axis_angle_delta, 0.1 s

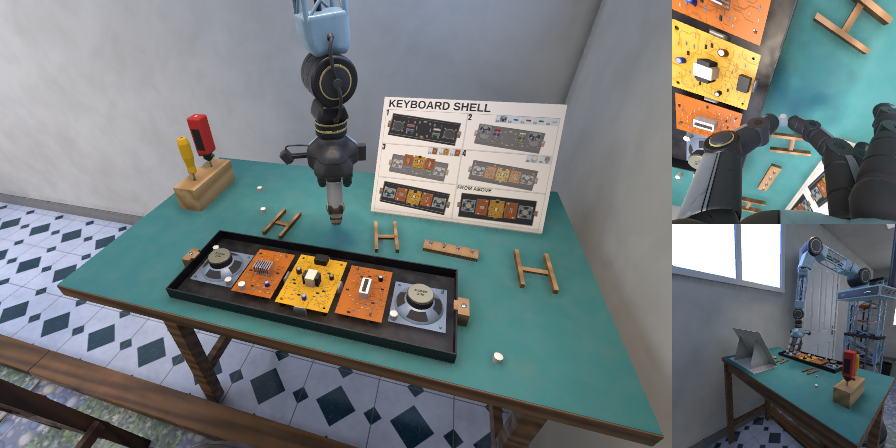R 609 -106 108, 1 0 -100, 86 50 0, 11, tips 0 -19 176, 30 117 163, 0 15 178, -30 115 165. Base. Camera 87 -413 523, 69 41 -60, 48 -88 -4

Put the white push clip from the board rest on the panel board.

position: -3.0 -3.9 0.2; rotation: 0.08 0.21 0.97 1.2; gripper: 0.0; thumb: 0.0 0.2 0.0; index: 0.0 0.0 0.0; middle: 0.0 -0.4 -0.1; ring: 0.0 0.5 -0.5
base: 0.0 0.0 0.0
